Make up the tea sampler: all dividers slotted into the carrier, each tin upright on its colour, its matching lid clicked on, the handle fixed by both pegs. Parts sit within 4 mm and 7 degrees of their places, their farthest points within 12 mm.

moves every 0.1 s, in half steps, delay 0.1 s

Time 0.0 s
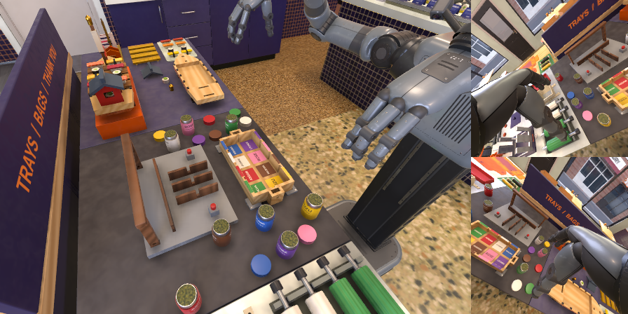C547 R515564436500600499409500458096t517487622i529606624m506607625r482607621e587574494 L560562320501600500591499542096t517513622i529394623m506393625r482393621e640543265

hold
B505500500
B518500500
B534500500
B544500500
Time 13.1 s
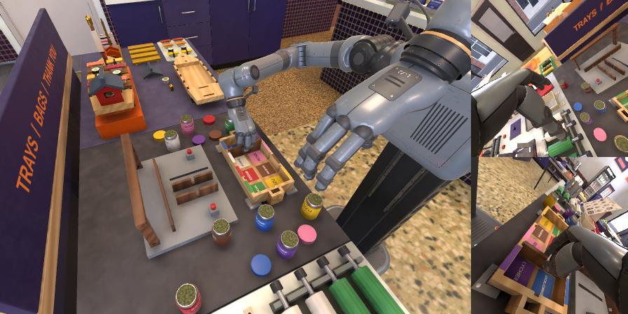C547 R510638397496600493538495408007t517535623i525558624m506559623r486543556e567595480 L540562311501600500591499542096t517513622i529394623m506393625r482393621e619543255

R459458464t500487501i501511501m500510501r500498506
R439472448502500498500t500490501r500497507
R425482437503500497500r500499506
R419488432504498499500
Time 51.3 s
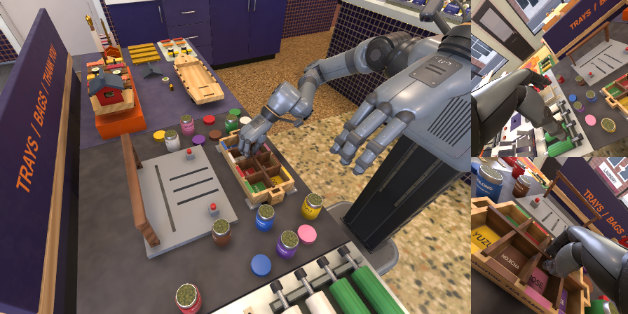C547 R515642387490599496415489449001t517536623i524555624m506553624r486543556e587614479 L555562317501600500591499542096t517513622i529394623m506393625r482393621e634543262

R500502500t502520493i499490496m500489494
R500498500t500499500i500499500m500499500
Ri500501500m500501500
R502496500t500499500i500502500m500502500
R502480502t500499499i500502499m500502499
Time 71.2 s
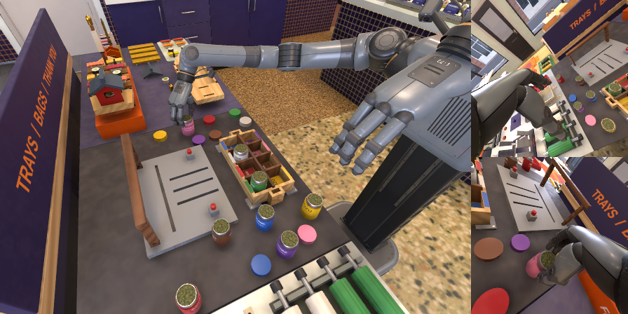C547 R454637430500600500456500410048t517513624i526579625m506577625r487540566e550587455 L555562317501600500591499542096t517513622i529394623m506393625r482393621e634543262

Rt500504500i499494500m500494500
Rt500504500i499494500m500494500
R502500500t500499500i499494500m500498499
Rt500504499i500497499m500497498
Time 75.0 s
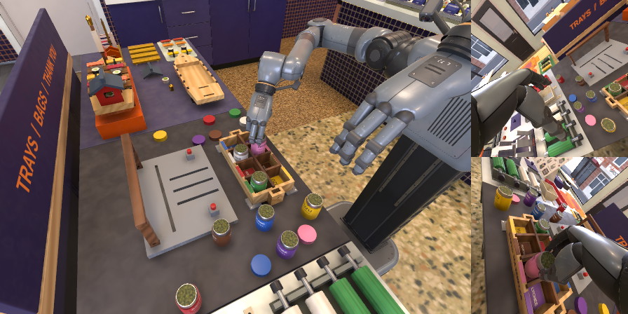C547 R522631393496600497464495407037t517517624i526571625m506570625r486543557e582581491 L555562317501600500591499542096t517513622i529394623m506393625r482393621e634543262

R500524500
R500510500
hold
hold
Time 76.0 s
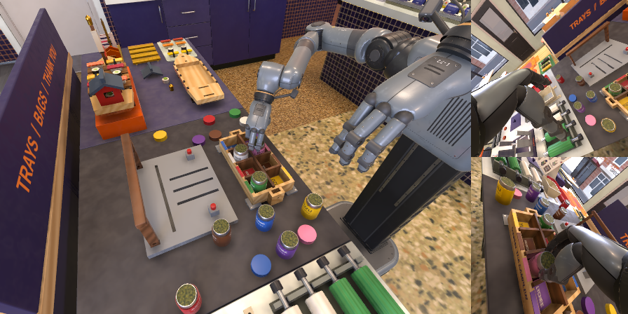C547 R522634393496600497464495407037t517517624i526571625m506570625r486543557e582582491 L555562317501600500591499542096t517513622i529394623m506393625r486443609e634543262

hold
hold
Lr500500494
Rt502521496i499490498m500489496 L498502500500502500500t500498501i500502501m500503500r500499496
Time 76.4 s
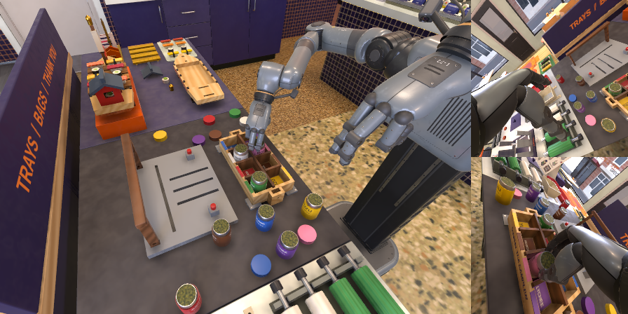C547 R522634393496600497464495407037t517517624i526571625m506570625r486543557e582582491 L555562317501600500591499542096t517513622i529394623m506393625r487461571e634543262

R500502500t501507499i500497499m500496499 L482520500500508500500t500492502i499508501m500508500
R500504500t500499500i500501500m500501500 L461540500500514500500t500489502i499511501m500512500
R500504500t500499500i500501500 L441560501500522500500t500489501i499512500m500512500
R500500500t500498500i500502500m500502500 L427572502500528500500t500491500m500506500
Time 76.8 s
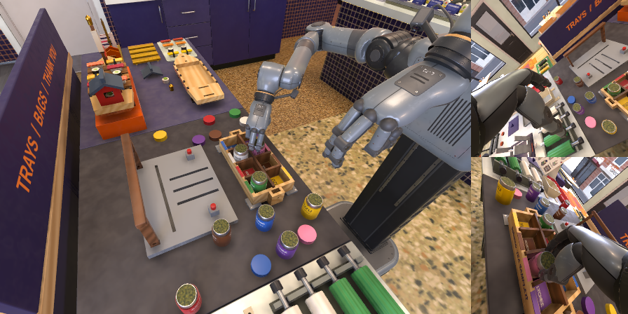C547 R522634393495600497464495407040t517516624i526573625m506571625r486543557e582582491 L549567317501600500594499535084t517504624i528404625m506403625r487460567e631548262

R500482500t500498500i500502500m500502500 L422576501500530500500t500489501i500504501m500505500r500500498
R497462503t500495500i501506500m500507500r500499502 L423576503500530500500t499500500i500502500m500502500r500500499
R482442510t500491500i501511500m500513499r500499505 L425576502500530502500t500499500i500501500m500501500
R462434521t500489500i501514500m500515499r500497507 L425576502500530502500t501484499i499509500m500508499r500500499e468536513
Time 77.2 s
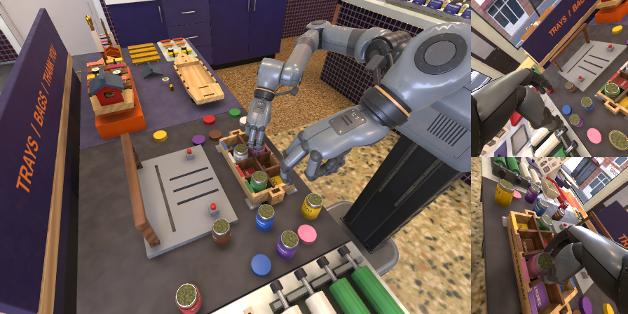C547 R521629393496600497464495407048t517512624i526577625m506576625r487542557e582579491 L532584318502600500599498513070t517496624i528410625m506408625r487460566e623557264

R439438532502500498500t500493500i501510500r500498507 L422576501500530502500t500501499i500501500m500502500r500500501
R423446542t500497500r500499505 L420578501500530502500t500497500i500503500m500504500
R414454546r500500503 L421580503500530502500t499508500i500497500m500498501
R412460546502500498500 L425578502500532502500m500499500
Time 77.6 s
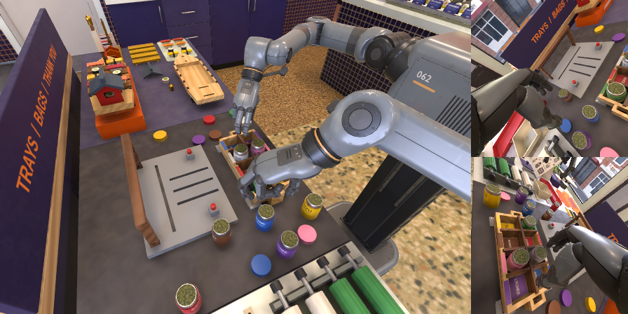C547 R504615402496600498464496407068t517504624i527589625m506589624r487540566e577577488 L514603318502600499599498488063t517493624i527413625m506412625r487460567e614565269

R412464546r500500501 L431574501500536502500i500498500
R412466548502500498500 L434572500500534502500
R410470549 L441570501500526502500
R408470549 L447566502500516502500
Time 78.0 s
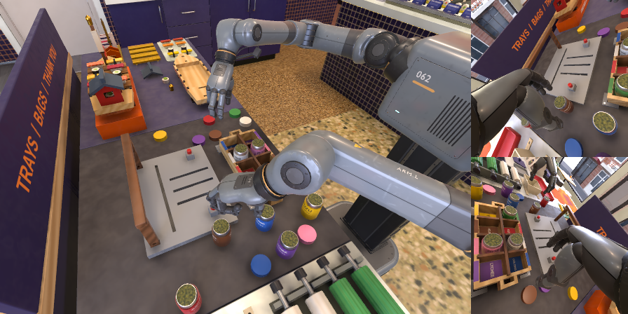C547 R484608413499600499464498407068t517504624i527589625m506589624r487540566e566579480 L499619319502600499593498464068t516496624i527411625m506411624r487460567e605573278

R408474549502500500500 L464556502500508500500
R408478549 L478544501
R412488546502502498500 L488528501
R419500542 L496514499
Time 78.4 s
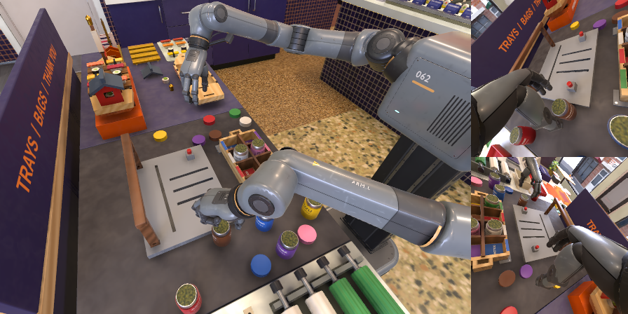C547 R466603422500600499465499406068t517504624i527589625m506589624r487540567e553577466 L493629319502600499592498461068t516496624i527411625m506411624r487460567e601578284

R441518531 L498504498
R466530520500500502500
R484524512
R495508505
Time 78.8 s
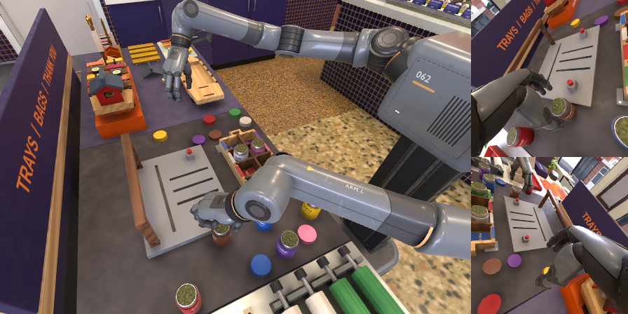C547 R455608428501600499465500406068t517504624i527589625m506589624r487540567e547575455 L493630319502600499592498461068t516496624i527411625m506411624r487460567e600578285

hold
hold
hold
hold
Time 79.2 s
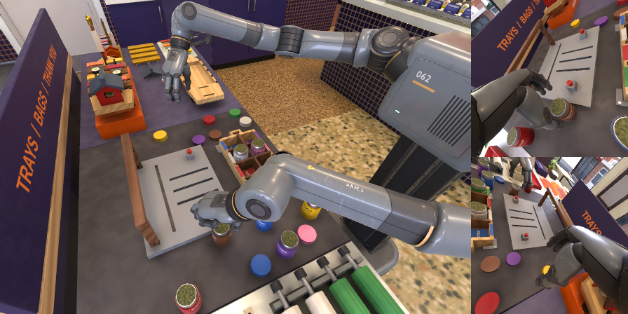C547 R455608428500600500465500407068t517504624i527589625m506589624r487540567e547575455 L493630319501600499592498461068t516496624i527411625m506411624r487460567e600578285

L500516500500500502500i500502499m500503500e503500497
L500532500t500498499i500504499m500505500
L502538500502500502500i500505500m500505500
R500500500 L502534500t500497499i499506500m500505500
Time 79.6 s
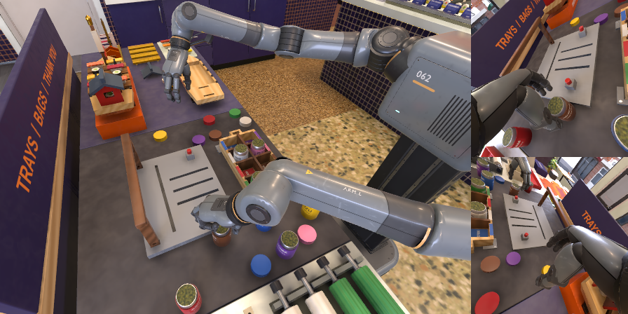C547 R455608428500600500464500407068t517504624i527589625m506589624r487540567e547575455 L493636319500600500592500461061t517494623i527416624m506416624r487460567e601580285

L500520500500500500500t500495500i499506500m500505500
Lt500494500i499505500m500505500
Lt500494500i500505500m500505500
Lt500495500i500505500m500505500
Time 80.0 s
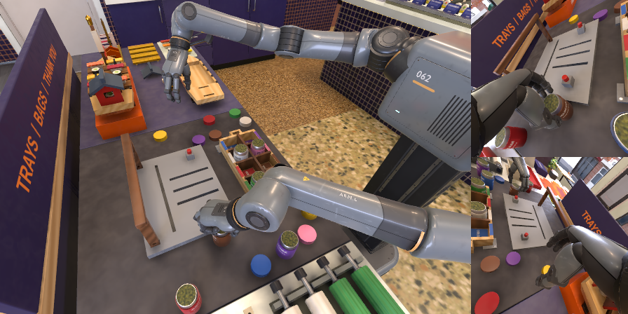C547 R455608428500600500464500407068t517504624i527589625m506589624r487540567e547575455 L493638319500600500592500461049t517488623i526422624m506422624r487460567e601581285

Lt500495500i500504500m500505500
Lt500495500i500504500m500505500
Lt500496500i500504500m500505500
Lt500501500i500499500m500505500
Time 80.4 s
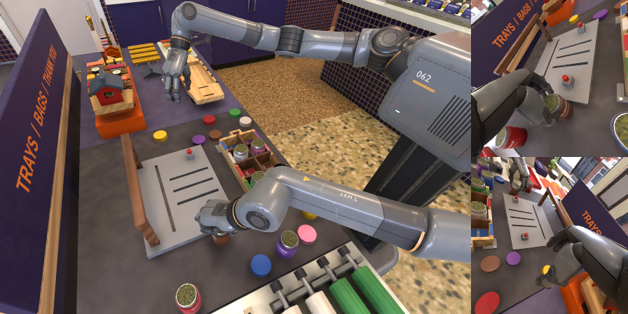C547 R455608428500600500464500407068t517504624i527589625m506589624r487540567e547575455 L493638319500600500592500461041t517485623i526426625m506428625r487460567e601581285

Li500499500m500505500
Lt501495500i500502500m500501500
L502496500t501491499i500504500m500501499r500500498
L503478503t500490499r500500497
L504454509i500504499m500504499
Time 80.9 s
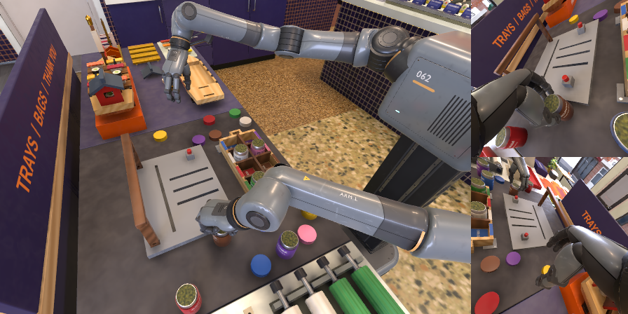C547 R455608428500600500464500407068t517504624i527589625m506589624r487540567e547575455 L493636319500600500592500461039t517483623i526426625m506428624r487460565e601580285

L514432526t500492499i500505499m500505499r500500497
L528424543t501491499i500506499
L539430563t501489499m500506498
L545444574500498500500t501488498i499507499r500499499e509474486
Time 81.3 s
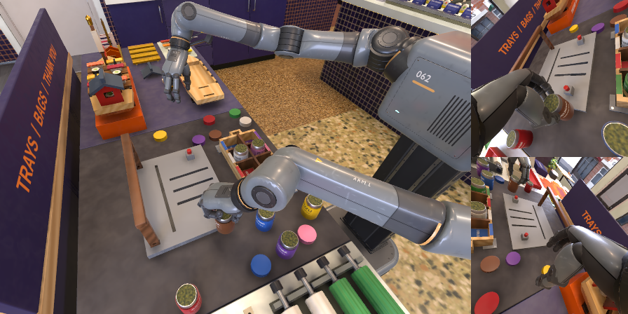C547 R455608428500600500464500407068t517504624i527589625m506589624r487540567e547575455 L497623326500600500592500461038t516483623i526427624m506429625r487460563e602575281

L549458581t501487498m500507498r500499498e501474494
L549466583500498498500t502486498i499507499
L552472585t502485498i499508499m500508498
L552476587500498500500t502484497r500500499
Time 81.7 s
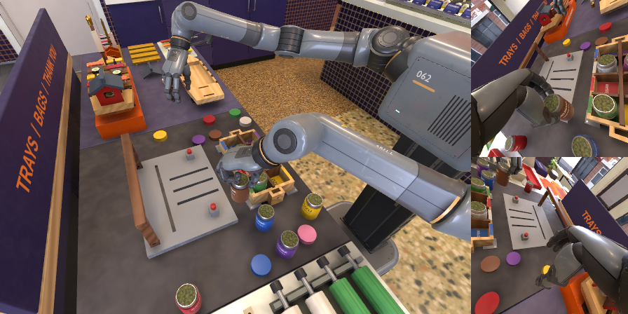C547 R455608428500600500464500407068t517504624i527589625m506589624r487540567e547575455 L508614344500600500593500463038t516482623i526427625m506429625r487459561e603570281

L552480589
L552486589502498500500t502482497i499510498m500509497r500500499
L552496587t502481497m500510497
L552506585500498498500t502480496m500511496r500499499e478498531
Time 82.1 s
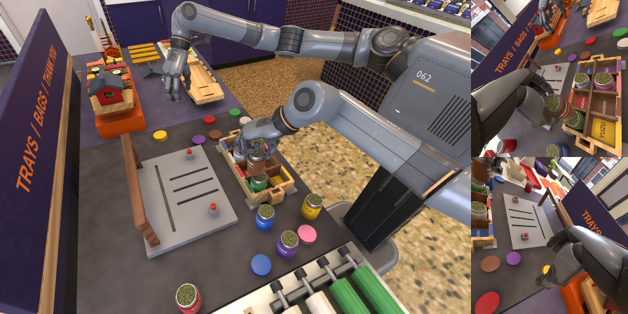C547 R455608428500600500464500407068t517504624i527589625m506589624r487540567e547575455 L521610366500600500593500464037t517482623i526427625m506429625r487459560e599570285

L545522574e482502529
L536536560t502478495i499512497m500512496r500499499
L523544538
L510540516t502476494i499513497m500513495r500500499
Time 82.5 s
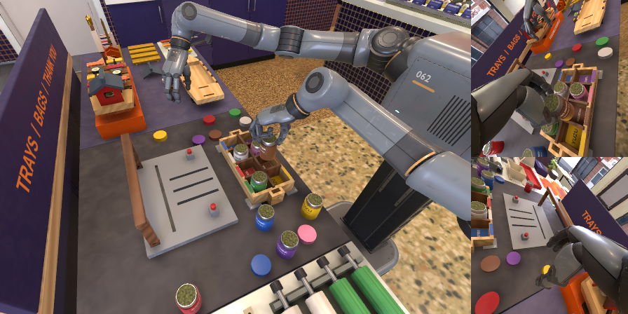C547 R455608428500600500464500407068t517504624i527589625m506589624r487540567e547575455 L528616378501600500594499465037t517482623i526427625m506429625r487458559e596573290

L503528503
L502514502t503474494i499513497r500500498
L502506502
hold
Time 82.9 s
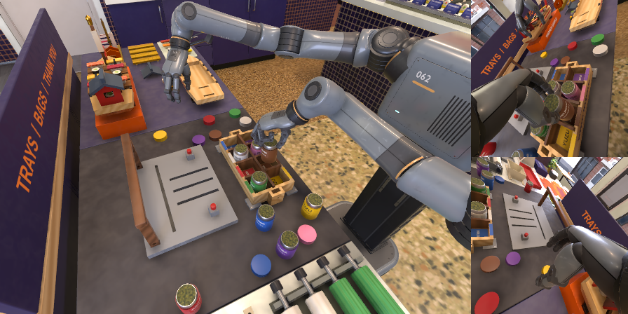C547 R455608428500600500464500407068t517504624i527589625m506589624r487540567e547575455 L529621380501600500594499465037t516482623i526428625m506429625r486457557e596575291

hold
hold
hold
L499500496499500504500
L499506494498500509500
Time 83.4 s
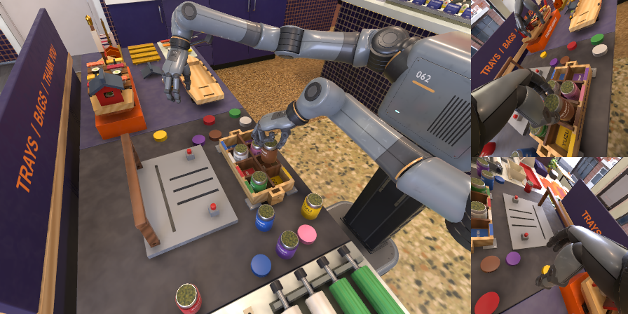C547 R455608428500600500464500407068t517504624i527589625m506589624r487540567e547575455 L529621379499600499594501465037t516482623i526428625m506429625r486457557e596575291

L501522496497500507500
L502538498
L500548500
L500548500
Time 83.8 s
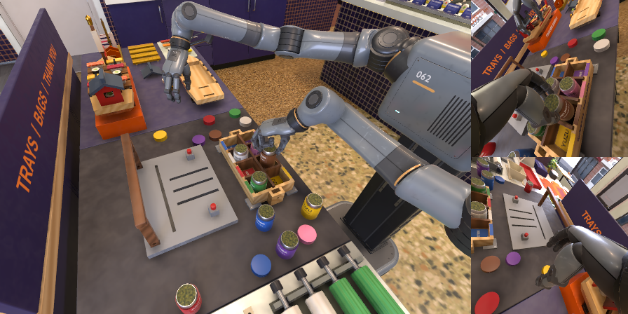C547 R455608428500600500464500407068t517504624i527589625m506589624r487540567e547575455 L529629379497600498594503465037t516482623i526428625m506429625r486457557e597579290

L500538500
L500524500e500506502
L502510500
L502502500
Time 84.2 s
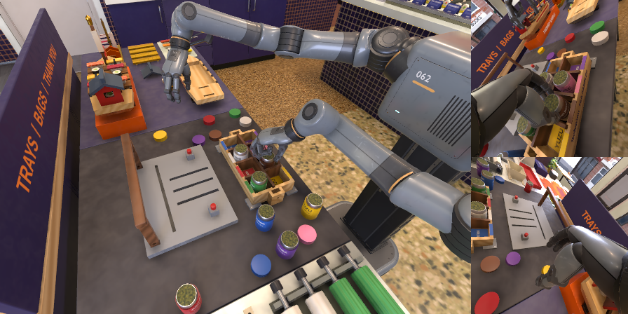C547 R455608428500600500464500407068t517504624i527589625m506589624r487540567e547575455 L529635379496600498594503465037t516482623i526428625m506429625r486457557e597582291

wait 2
L500502500t502486498i499507499m500507498
L500504500t499500500i500501500m500501500
Lt500501500i500499500m500499500
L500500500t500502500i500498500m500498500
L500482500t500502500i500498500m500497500
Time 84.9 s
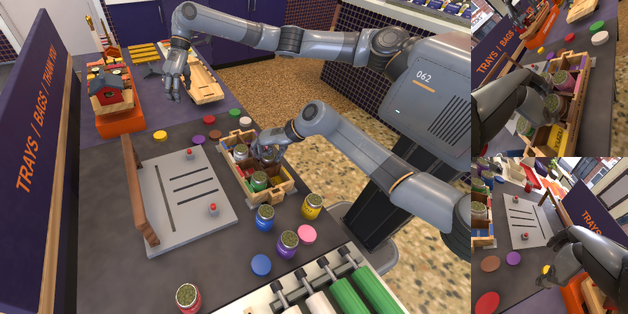C547 R455608428500600500464500407068t517504624i527589625m506589624r487540567e547575455 L529635379496600498594503465040t516484624i526426625m506428625r486457557e597582291

L501462496t500502500i500498500m500497500
L504456472t501507500i501492500m500490500r500501504
L506462443t501511500i501487500m500486500r500502506
L508472416i501488500m500487500r500502507
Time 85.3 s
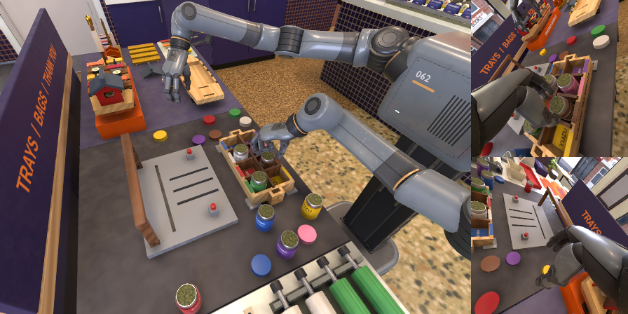C547 R455608428500600500464500407068t517504624i527589625m506589624r487540567e547575455 L529628375496600498594503465051t516488624i526421625m506421625r487458559e600578285

L510484399502502498500r500501505e554482429
L512490395t500502500r500500504e559478432
L511494393502502498500m500499499e564482437
L510500395r500500502e564484445
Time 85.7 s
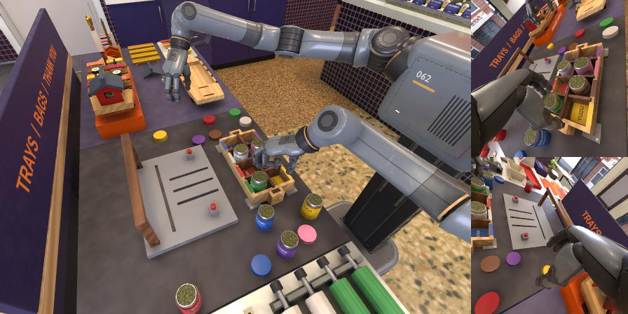C547 R455608428500600500464500407068t517504624i527589625m506589624r487540567e547575455 L531624353497600499593502464068t517496624i527411625m506411625r487460565e613574270

L510502395499502496500
L511504393499504496500
L512506395
L510512399502502498500
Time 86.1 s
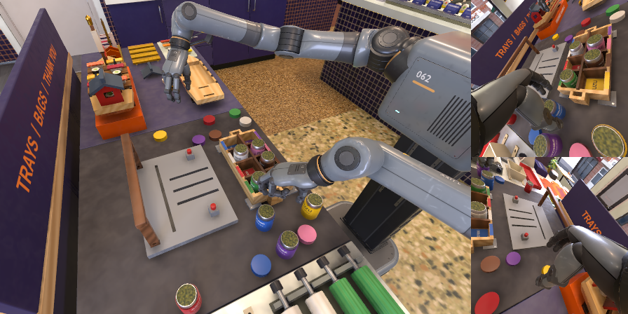C547 R455608428500600500464500407068t517504624i527589625m506589624r487540567e547575455 L534625330499600500592501462068t517496624i527411625m506411624r487460567e628571261

L508516408
L506522433500500498500
L503524460
L502518479
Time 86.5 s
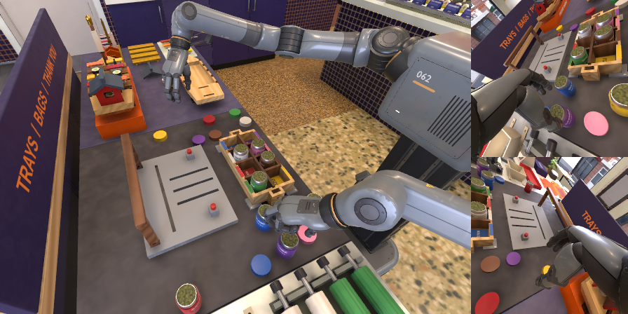C547 R455608428500600500464500407068t517504624i527589625m506589624r487540567e547575455 L536630312500600501592500461068t517496624i527411625m506411624r487460567e636571257

L500510490
L501504496
hold
hold
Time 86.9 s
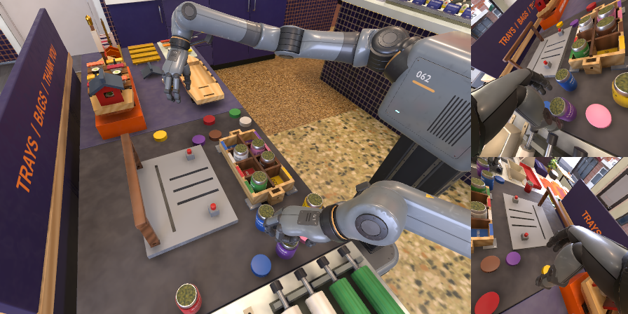C547 R455608428500600500464500407068t517504624i527589625m506589624r487540567e547575455 L536631310500600500592500461068t517496624i527411625m506411624r487460567e636571257

hold
hold
L500514502t500495500i500504500m500505500
L501526504498502500500
L500532502i500504500m500505500e493510504
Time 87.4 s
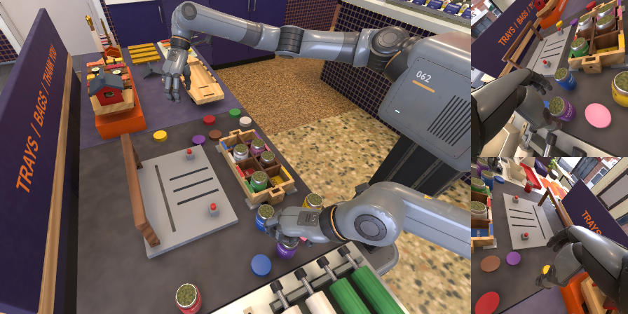C547 R455608428500600500464500407068t517504624i527589625m506589624r487540567e547575455 L536635311500600500592500460061t517492624i527414625m506415624r487460567e636572257

L500528500500500500500t500496500i500504500m500505500e495508503
L500516500t500496500i500504500m500505500e498502500
Lt500496500i500504500m500505500e498502500
Lt500496500i500505500m500505500
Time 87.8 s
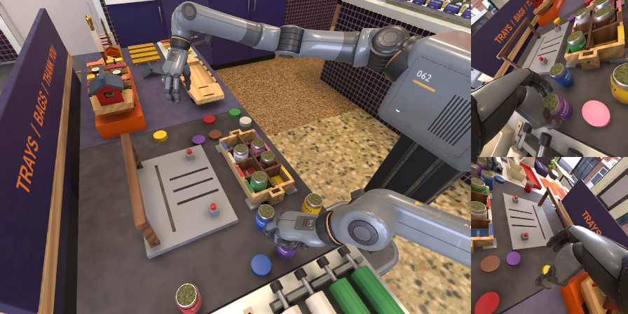C547 R455608428500600500464500407068t517504624i527589625m506589624r487540567e547575455 L536638311500600500592500461052t517488624i527419625m506420624r487460567e635573258

Lt500496500i500505500m500505500
Lt500496500i500505500m500505500
Lt500496500i499505500m500505500
Lt500496500i499506500m500505500
